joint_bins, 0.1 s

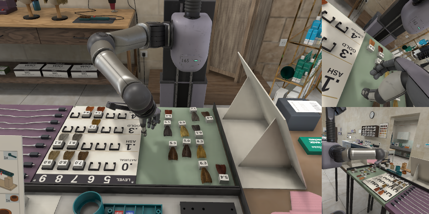R joints 100 42 74 78 -53 -101 -122, 467 -165 937, 6 -4 -100, -92 38 -7, 31, tips 13 18 104, 20 61 105, 5 61 105, -8 34 56. Torso joints 750. Base. Camera 1037 -125 1433, -82 0 -58, -1 100 1

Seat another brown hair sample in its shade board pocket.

124 115 130 126 126 130 127 99 128 128 128 128 128 128 128 128 128 128 128 128 128 128 128 128
